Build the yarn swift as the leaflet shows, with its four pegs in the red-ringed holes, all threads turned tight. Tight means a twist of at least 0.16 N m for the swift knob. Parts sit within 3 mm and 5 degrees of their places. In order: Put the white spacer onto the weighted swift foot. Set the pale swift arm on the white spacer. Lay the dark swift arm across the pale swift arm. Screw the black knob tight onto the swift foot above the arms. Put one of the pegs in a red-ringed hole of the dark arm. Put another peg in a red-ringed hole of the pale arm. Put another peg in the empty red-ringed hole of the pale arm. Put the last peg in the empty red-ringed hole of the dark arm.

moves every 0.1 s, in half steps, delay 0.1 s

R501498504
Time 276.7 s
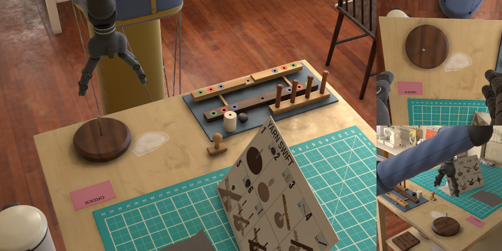C543 R438748565500600501593500536152t500408677i515590678m485590678e336631590

B499503499
B496511496
B492521491
B488532487
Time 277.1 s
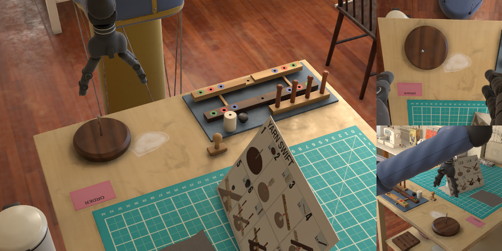C543 R439748568500600501594500534152t500408677i515590678m485590678e338630594

R506492508 B485541484
B483549480
B481555478
B479561476
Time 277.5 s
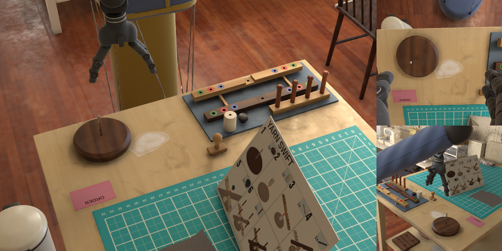C543 R446748582500600501596500529152t500408677i515590678m485590678e347630614

B478563475
B477563474
B478562475
B479560476
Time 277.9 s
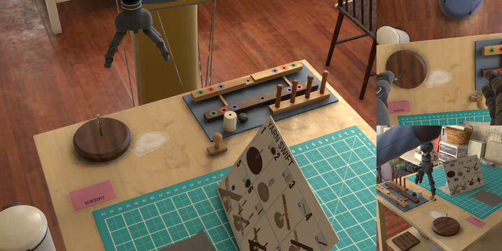C543 R456748600500600501598500522152t500408677i515590678m485590678e360631638

B481553479
B483545482
B487537485
B490527489
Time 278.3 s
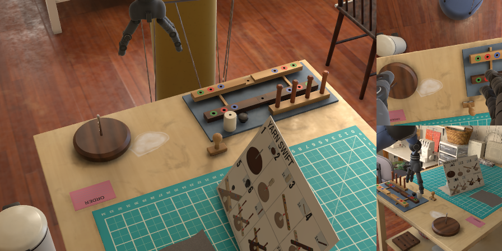C543 R464748611500600501599500517152t500408677i515590678m485590678e368631653

B494516494
hold
hold
hold
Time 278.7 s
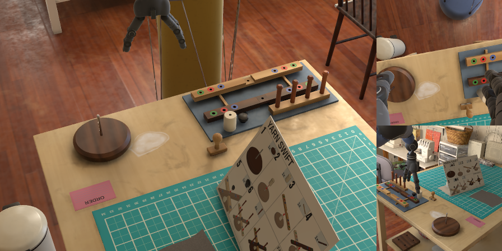C543 R466748614500600501599500515152t500408677i515590678m485590678e372631660

hold
hold
R511500501t500506500i500494500m500494500
R519508495500496500500t500512500i500488500m500488500
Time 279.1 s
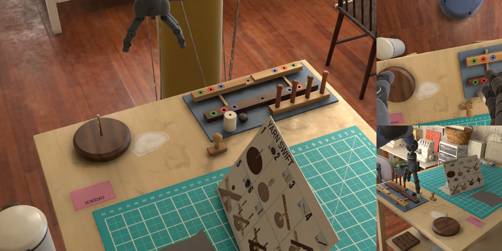C543 R467748614500600501599500515152t500408677i515590678m485590678e373631660

R530514486500490500500i500489500m500489500
R539518484500482500500t500510499i500490499m500490499
R541518484500472500500t500507499i500490499m500490499
R541518484498466501500t500506500i500489500m500489500
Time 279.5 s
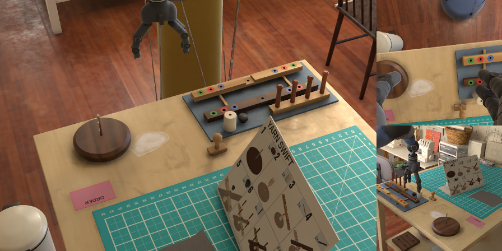C543 R474752610500600501596500528128t500423677i515574678m485574678e381632654

R540518485497466500500t500506500i500488500m500488500e538502477
R540516485499466498500t500507500i500487500m500487500e536500481
R537516485499464498500t500508500i500488500m500488500
R539518484500464500500t500508500i500488500m500488500
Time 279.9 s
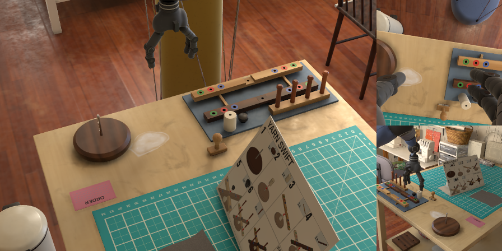C543 R482756607500600501587500550108t500430677i515561678m485561678e388631650

R539518484500464500500t500508500i500488500m500488500
R539518484497464500500t500509500i500488500m500488500
R539518484497464500500t500509500i500488500m500488500
R540518485499464498500t500510500i500490500m500490500e542504481
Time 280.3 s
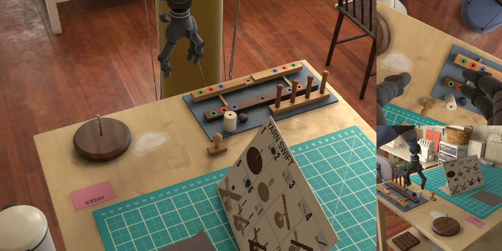C543 R490761602499600500568500573081t500442677i515545678m485545678e399632644

R540518485500464500500t500510500i500495500m500495500e543504480
R539516484499466498500t500511500i500496500m500496500e542508481
R539518484499466498500t500512500
R539518484497464500500t500502500i500497500m500497500
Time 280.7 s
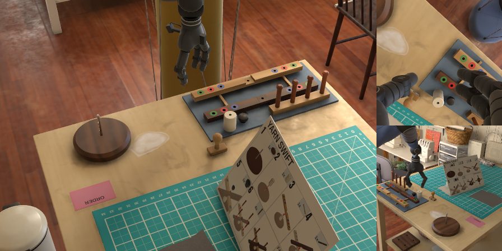C543 R498765598500600501546500589063t500454677i515539678m485539678e408633641

R540516485498464501500t500507499i500492499m500492499
R539516484500464500500t500502500i500499500m500499500
R539518484499464498500t500509499i500495499m500495499e529526479
R539518484499464498500t500502500i500504500m500504500e524540473
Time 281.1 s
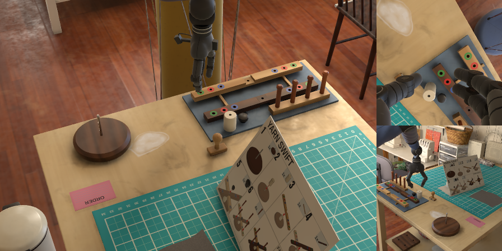C543 R507770594499600500520500598053t500460676i515535678m485535678e417635637

R539520484499464498500e532534476
R537520482497466500500e540520483
R538520487498464501500
R540518485498464501500
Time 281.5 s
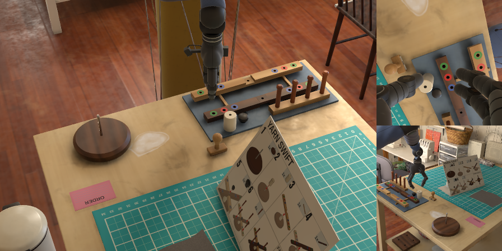C543 R513774591499600500497500600055t500461676i515538678m485538678e423639634

R537518485499466498500
R535520486499466498500
R535522486499468498500e536530484
R537522485500474500500e526544478
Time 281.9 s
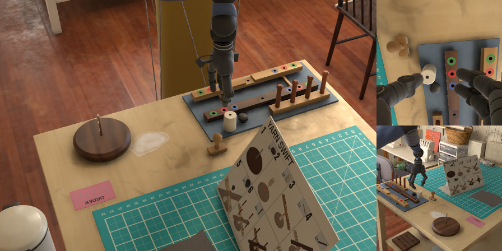C543 R521779587499600500471500596055t500461676i515538678m485538678e433641632

R534526485500482500500e526544478
R530528489497490500500
R519522495497496500500
R507514499
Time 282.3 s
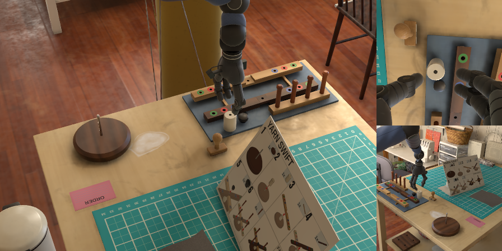C543 R528785584500600500460500592055t500461676i515538678m485538678e439648628

R501504502
R500500503
hold
hold
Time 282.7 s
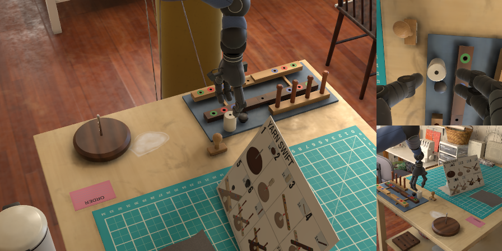C543 R528787584500600500460500592055t500461676i515538678m485538678e440650627

hold
hold
R503496503
R504494505
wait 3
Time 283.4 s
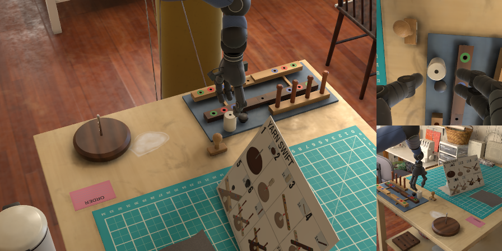C543 R528786584500600500460500592055t500461676i515538678m485538678e440649628

R502504499
R501512494
R502526493
R501536494
R502540499
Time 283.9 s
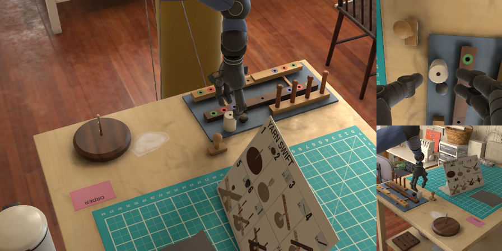C543 R528790582500600500460500592055t500461676i515538678m485538678e441653626

R502534499500500500500t500503500i500497500m500497500
R501522502t500511500i500489500m500489500
R501512504
R503504503t500506500i500494500m500494500
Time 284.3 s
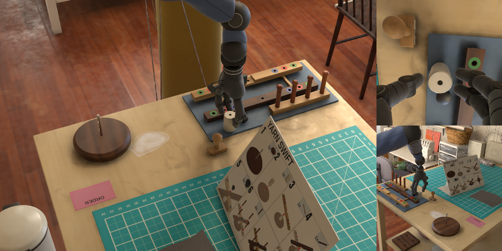C543 R528797582500600500460499592044t500467676i515533678m485533678e442657625

Rt500504499i500497499m500497499
Rt500511497i500492498m500492498
Ri500491498
Rt500508498i500493499m500494499
Rt500509497i500492498m500493498
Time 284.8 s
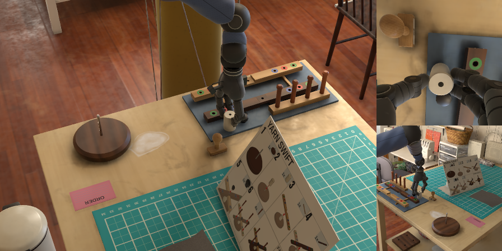C543 R528798582500600500460500592033t500472676i515528677m485527677e442658624

R501496504t500512496i500490498m500491498
R501488504
R501476502t500513496i500489497m500489497
R498456501t500514496i500488497e498476510
R494442502m500489497e495466512
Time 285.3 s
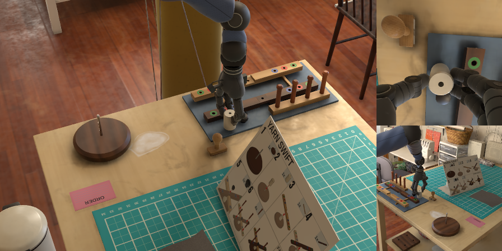C543 R528796582500600500460500592032t500473676i515528678m485527677e441657625

R488438502t500517495i500486496m500487497
R482442500t500518494i500485496m500486496
R469448500
R459450497t500517494i500486496m500487496
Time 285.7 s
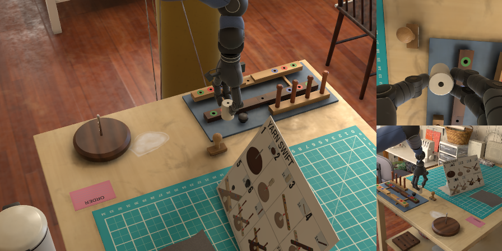C543 R525784582500600500460500592032t500473676i515528678m485527677e438648628

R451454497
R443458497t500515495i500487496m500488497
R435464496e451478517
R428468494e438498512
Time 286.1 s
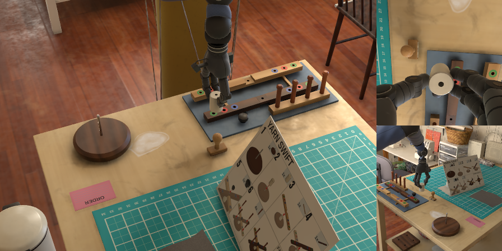C543 R513774580500600500460500592032t500473676i515528678m485527678e425641633

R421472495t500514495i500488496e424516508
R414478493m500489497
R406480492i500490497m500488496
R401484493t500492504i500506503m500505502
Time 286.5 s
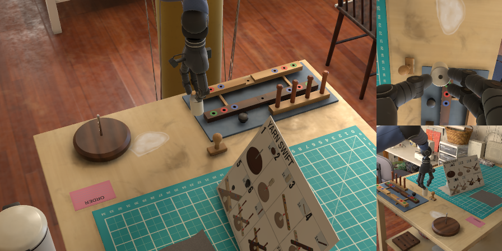C543 R495769578500600500460500592011t500484672i515518674m485518675e407642637

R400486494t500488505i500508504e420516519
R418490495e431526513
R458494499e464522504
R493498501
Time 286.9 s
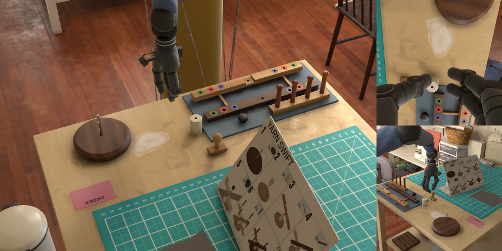C543 R477767577501600500460500592027t500475676i515524678m485524678e394644640

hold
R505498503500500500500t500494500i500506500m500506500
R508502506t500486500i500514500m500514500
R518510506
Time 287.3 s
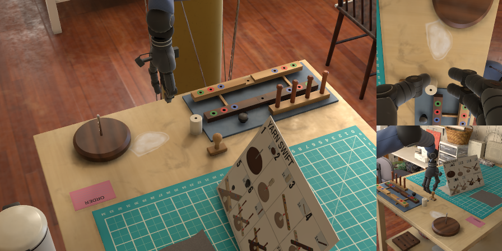C543 R476767577500600500460500592030t500473676i515526678m485526678e393645640

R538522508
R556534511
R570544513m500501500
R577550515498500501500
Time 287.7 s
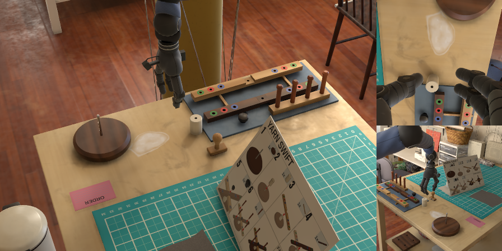C543 R483772578500600500460500592056t500460676i515538678m485538678e398648637

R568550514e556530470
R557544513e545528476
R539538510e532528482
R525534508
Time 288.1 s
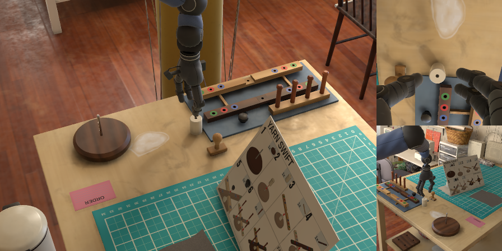C543 R497783580499600500460500592056t500460676i515539678m485539678e410653631

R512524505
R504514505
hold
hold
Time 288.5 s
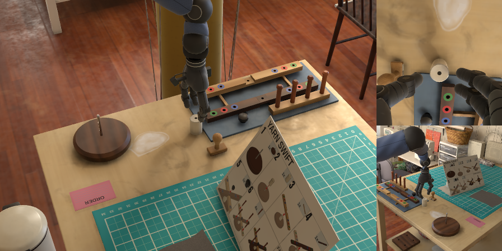C543 R500789581500600500460500592056t500460676i515539678m485539678e413657629

R501496502
hold
hold
R501504502
R503512500
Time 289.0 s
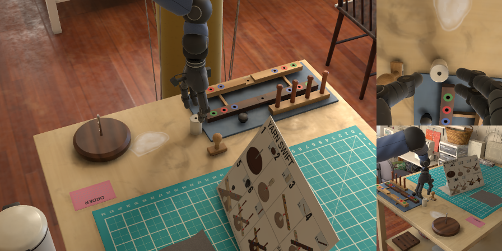C543 R500789581500600500460500592056t500460676i515539678m485539678e412657629

R503526500
R500536500
R501538502
R501530502t500504500i500496500m500496500
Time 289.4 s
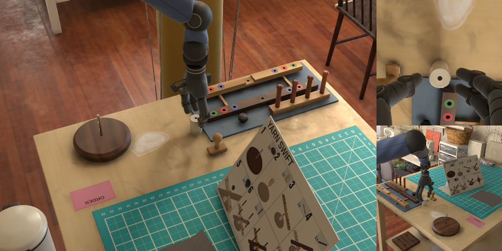C543 R500796580500600500460500592056t500460676i515539678m485539678e413661627

R501520502t500512500i500488500m500488500
R500512503i500488500m500488500
R501504504t500502500i500498500m500499500
Rt500508498i500493498m500494498
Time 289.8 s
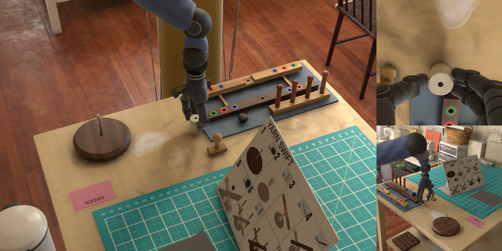C543 R500800580500600500460500592036t500470677i515529678m485529678e414664626

Rt500515495i500488496m500488496
Rt500522493i500483495m500483495
hold
Ri500485496
R501494502
R501486502
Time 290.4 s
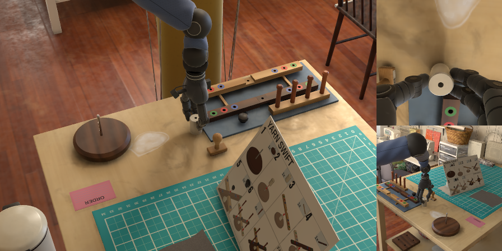C543 R500800580500600500460500592032t500473676i515527677m485527677e413664626

R501476502t500518494
R498458501e501476507
R494444502
R484438500
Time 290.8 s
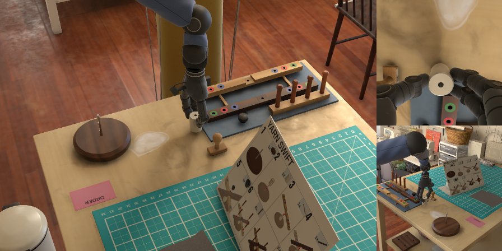C543 R499794580500600500460500592032t500473676i515527678m485527677e412659628

R473442499
R460446499t500517494m500487497
R449446498
R437450495
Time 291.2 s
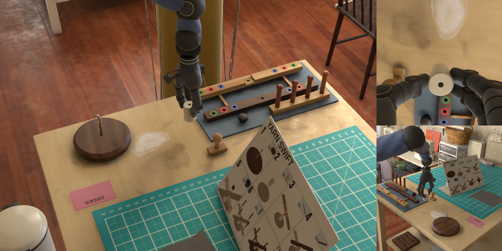C543 R494784580500600499460501592032t500473676i515527678m485527677e407654631

R428452492e452476527
R417456493t500516495i500486496e447474530
R411458493
R406462492t500515495m500488497
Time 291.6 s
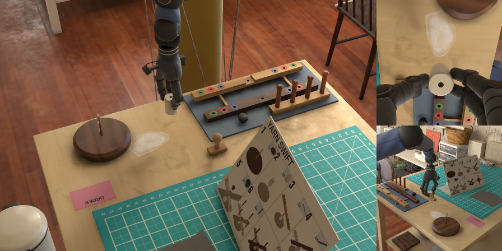C543 R478774578500600500460500592032t500473676i515527678m485527677e395648638

R401468490i500487496
R401468490
R401470490e447494533
R404474491e454492532
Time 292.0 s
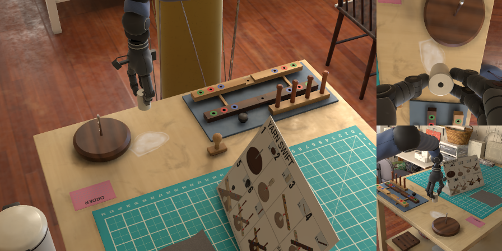C543 R456767575501600500460501592032t500473676i515527678m485527678e379646646

R406476492t500514495
R417484493i500488497m500489497
R428494494
R447506495
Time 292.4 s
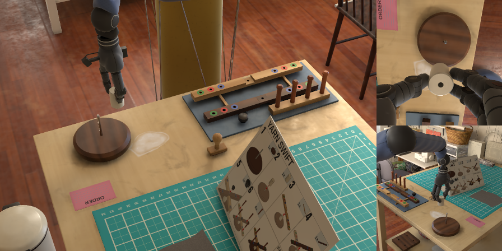C543 R437763573501600500460501592032t500473676i515527678m485527678e368645654

R466514497
R484516500500500503500
R497512503
R503504503
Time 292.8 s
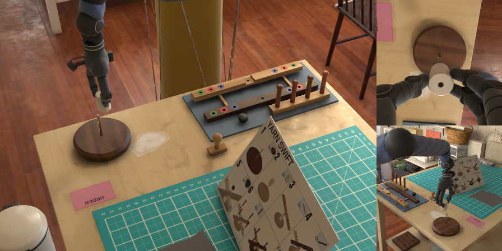C543 R428767572500600500460500592032t500473676i515527678m485527678e364648656

hold
hold
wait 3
R504496502
hold
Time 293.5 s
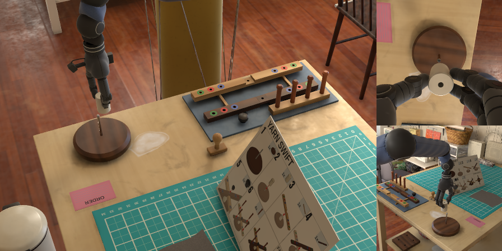C543 R428768572500600500460500592032t500473676i515527678m485527678e364648655

hold
hold
R498496501
R496498498
R493498498
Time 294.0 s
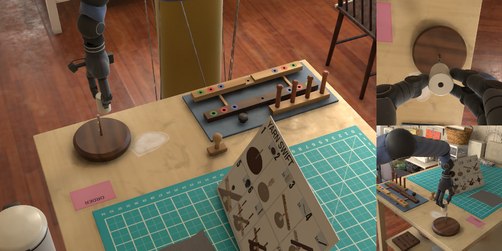C543 R428768572500600500460500592032t500473676i515527678m485527678e364648655

R492498496503500500500
R492498496e508500494
R493498498
R493498498
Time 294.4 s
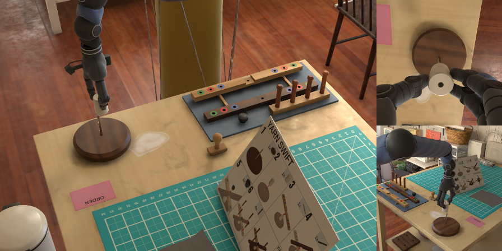C543 R425768570500600501460499592032t500473676i515527678m485527678e365648655

R492498496
R493500498
R496500498
R497498500
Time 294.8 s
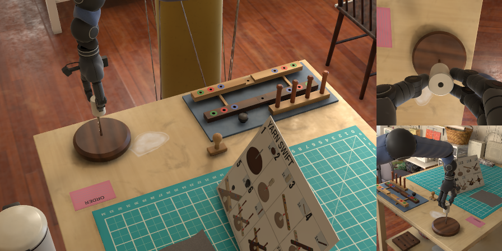C543 R424769569500600501460499592032t500473676i515527678m485527678e365648655

R497498500502500499500
R498498501
R501500502
R501502502
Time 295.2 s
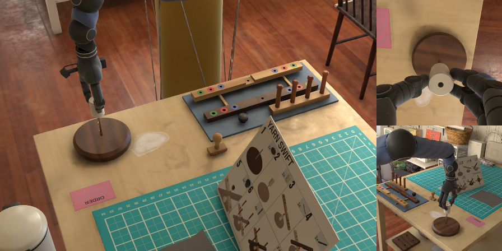C543 R423769569500600502460498592032t500473676i515527678m485527678e365649654

R503504503
R503504503
R503504503
R501504502
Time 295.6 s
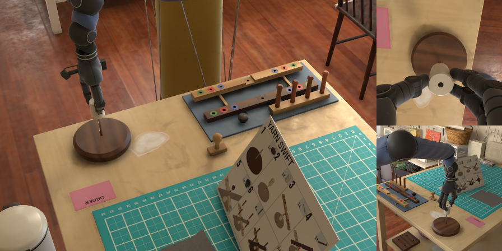C543 R423771569500600502460498592032t500473676i515527678m485527678e365650654

R500504503e498520491
R501502504e495528491
R503502503e494528492
Re499516493
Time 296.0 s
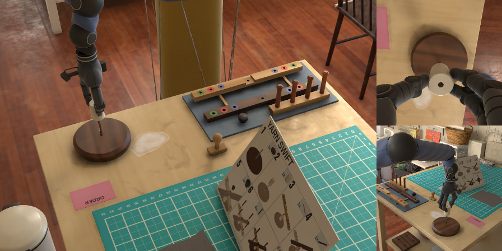C543 R423772569500600502460498592032t500473676i515527678m485527678e364652654

hold
hold
hold
R500502503
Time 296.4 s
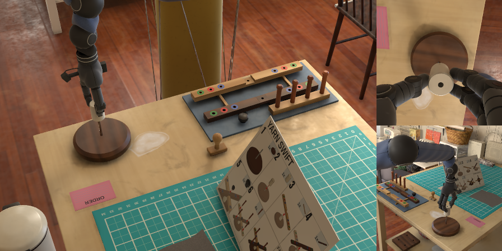C543 R423773568500600502460498592032t500473676i515527678m485527678e363654653

R500512503t500513496i500488496
R501526504
R503540503
R501552502
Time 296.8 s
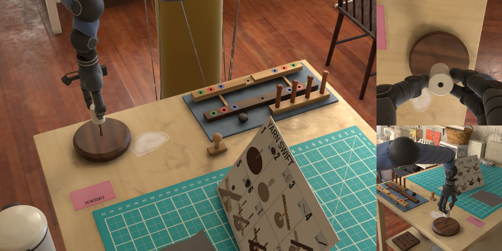C543 R423779569500600502460498592032t500472676i515527678m485527678e363657652

R501556502
R501550504e497546484
R503538503498500501500e493550488
R503524503e495538491
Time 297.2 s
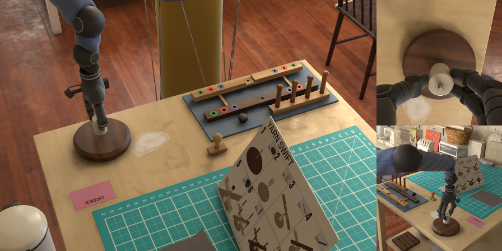C543 R423790568500600502460498592032t500472676i515527678m485527678e362665650

R501514504
R503504503
hold
hold
